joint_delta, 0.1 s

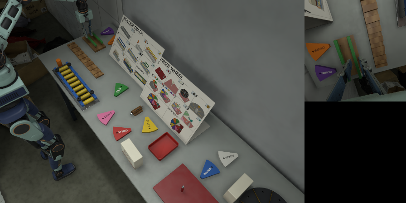R joints -38 65 -39 62 39 65 91, 633 216 99, -2 0 -100, -100 1 2, 26. Torso joints 445. Base. Camera 97 -1167 1223, 38 46 -80, 78 -62 1

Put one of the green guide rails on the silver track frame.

R499501501500501490496500 B500500500
